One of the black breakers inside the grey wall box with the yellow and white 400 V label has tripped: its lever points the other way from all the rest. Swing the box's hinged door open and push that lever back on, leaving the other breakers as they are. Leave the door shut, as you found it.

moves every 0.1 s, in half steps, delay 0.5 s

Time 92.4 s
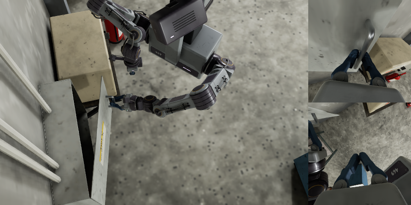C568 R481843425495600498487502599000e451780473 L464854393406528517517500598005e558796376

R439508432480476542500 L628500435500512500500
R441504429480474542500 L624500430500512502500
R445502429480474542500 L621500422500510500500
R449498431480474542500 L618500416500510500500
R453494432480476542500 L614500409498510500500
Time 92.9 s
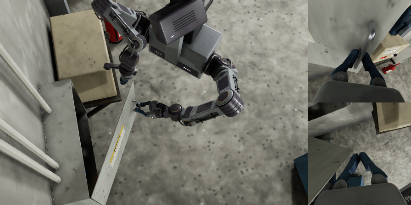C568 R467847412470594482469508595000e457776468 L495854384408529525526500596005e585795370

R457492432480476542500 L609502403498512500500
R461488431480476542500 L603502398498512500500
R468486435482474542500 L596502392500510500500
R472484438482476540500 L591502387500510500500
R478484444484478538500 L585502383500510500500
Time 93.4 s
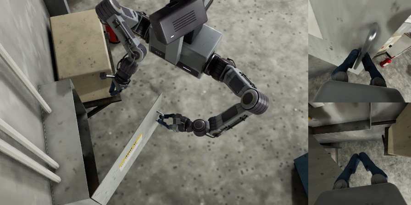C568 R456847398450579464451508587000e461776462 L520853369410528533534500594005e607797374

R484486455485482532500 L577502384498510500500
R491488467488484523500 L568504389498510500500
R494492480491490515500 L553504406
R497496490 L541504426500504500500
Re496506496 L528502453
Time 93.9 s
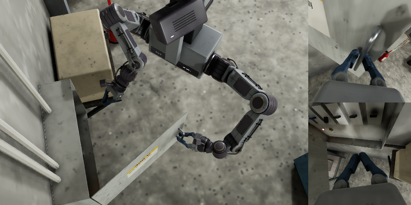C568 R450844385438558446436502577000e465777455 L539853347413528541542500591005e616808373

hold
hold
hold
hold
hold
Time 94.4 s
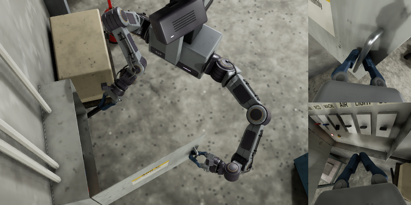C568 R449843382437550441431500573000e467778452 L548853331415528545547500588005e615825368

R496506482498500502500
R490514463496498504500
R484524435493498507500
R477532412489498509500
R471540392487498513500
R470544378485496515500
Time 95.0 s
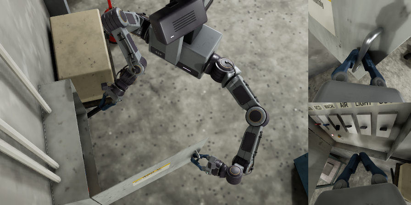C568 R449843381437549440431500573000e466779452 L549853331415528544546500589005e615826368

R467546373483496516500
R467546371483496516500
R467546373483496516500
R466542379485496515500
R462534397487496513500
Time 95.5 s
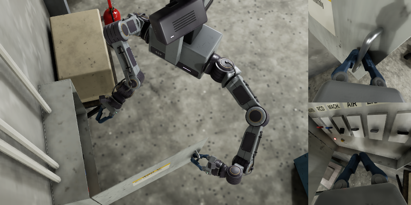C568 R444851361434540436431500572000e469789438 L549853331415528544546500589005e615826368

R456520418
R456508438
R457496454
R471482473
R485470487
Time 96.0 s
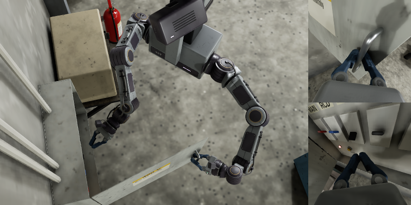C568 R436859337431527432430500571000e474810424 L549853331415528544546500589005e615826368

R494462497
R498460500
R509460509
R520466522
R539480548505500493500
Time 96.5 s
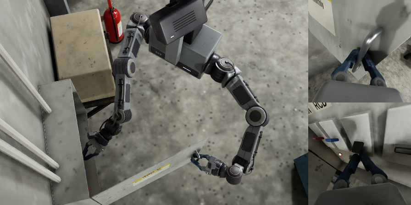C568 R430858329432525431429500571000e474820421 L549853331415528544546500589005e615826368

R556478575513502487500
R555470593522502478500
R550464600528502473500
R539466587526502475500
R529474568522502480500
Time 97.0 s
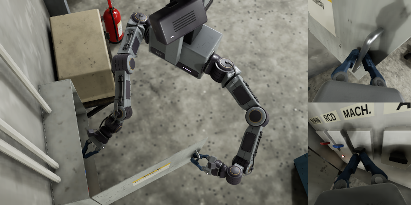C568 R434852334432527431429500570000e474812423 L549853331415528544546500589005e615826368

R516484541515502487500
R508494521
hold
hold
hold
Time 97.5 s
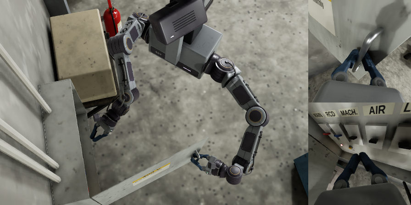C568 R443845351437547438430500571000e471792434 L549853331415528544546500589005e615826368

R503502514501504494500 L491500515500498500500
R507506527505508489500e487494511 L481500534
R513508549510512481500 L468500561500496500500
R517512567513518473500 L454500581500492500500
R524512584517522466500 L443498598500490500500e497398528
R531514595518524462500 L434498607500488500500
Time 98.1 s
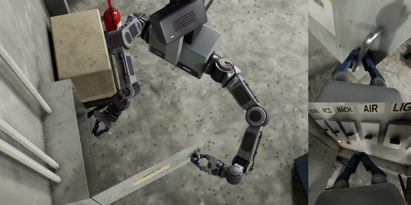C568 R443845353438550440430500572000e471790436 L548853331415528544546500589005e615826368

R538512601518524460500 L426500610500488498500
R542510604518526460500 L418502608500488498500
R546506606520526460500 L412502603500488498500
R551504608520526460500e481472554 L405502600500488498500
R555500609520526458500e486470560 L399500596500490498500
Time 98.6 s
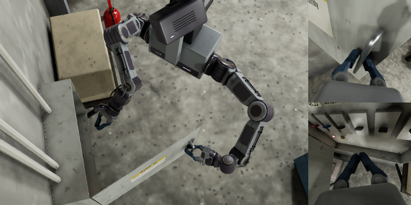C568 R447847364442564450438505578000e467786442 L540853345413528541543500590005e615809372

R559496611522526458500e482474560 L392502591500490500500
R563492612522526458500 L388502585500490500500
R567490612522526458500 L383502580500490500500
R569488612522526458500 L379500574500490500500
R571484612520526460500 L374500569500490500500
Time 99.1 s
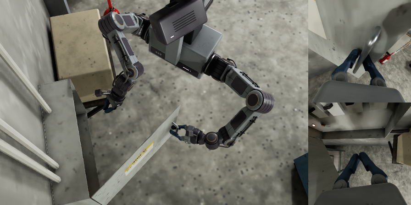C568 R456848386455583468455510589000e462780453 L522853366410528533534500594005e606796374

R571480608520524462500 L371498563500488500500
R568480600519522464500 L369498557500488502500
R556482583517518468500 L366498549500488502500
R544486564514516475500 L364498543500490502500
R528492539 L361498536500490502500
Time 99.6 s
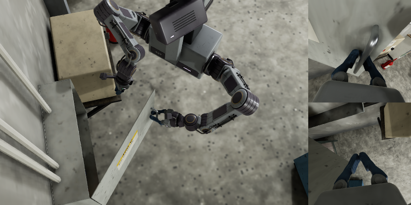C568 R470846410480597488476507597000e456777466 L496854383408529526527500596005e586794371

R514496521 L358498530502488502500
L357498522502488502500
R500500502502500498500 L359496516502488500500
R500500500 L368496509500490500500
L382496503500490500511
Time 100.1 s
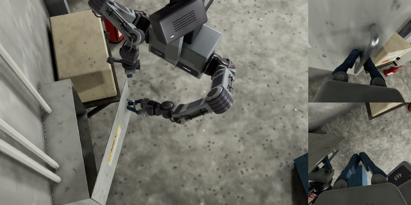C568 R480843426497600498488502599000e451779475 L472854391406529519520501598005e562794375

L401498500502492502500
L417498496502492502500
L433498494
L445498495500494500500e471540511
L464498498
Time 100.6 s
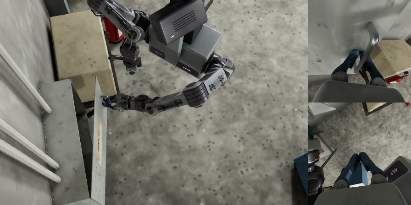C568 R481843427500600500490500599000e450779476 L444854394405529512513501599005e542801384

hold
L492498499
hold
hold
hold
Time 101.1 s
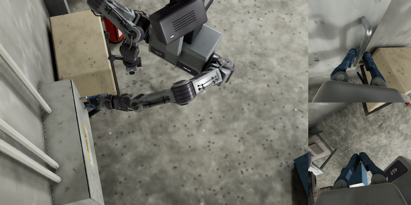C568 R482843427500600500490500599000e450779476 L428854393405529508509501600016e535809387

R500500500500500500540 L518496498
R500500500500500500540 L538490496500500500540
R500500500500500500540 L570480493500500500540
R500500500500500500540 L594472493500500500540
R500500500500500500540 L612466491500500500540
